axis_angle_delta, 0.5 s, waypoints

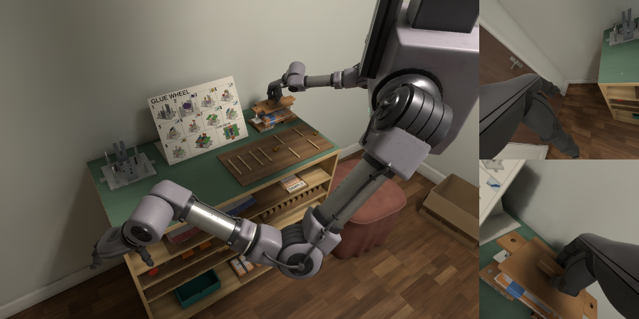R 414 -640 124, 2 -2 -100, 80 -60 2, 16, tips 15 32 124, 22 64 125, 5 63 125, -12 61 122, -31 59 110. L 592 425 257, 0 0 -100, -100 0 0, 96, tips 15 12 123, 26 -105 124, 5 -106 125, -16 -106 122, -40 -102 103. Base. Camera 216 777 954, 19 -73 -65, -96 -26 1

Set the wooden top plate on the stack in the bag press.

right position: -0.1 0.1 -0.9; gripper: 0.2; thumb: 0.3 2.5 -1.0; index: -0.1 -1.6 -0.6; middle: 0.0 -0.7 -0.3; ring: 0.0 -0.3 -0.1; little: 0.0 0.0 0.0
left position: 0.0 0.0 0.0
base: 0.0 0.0 0.0
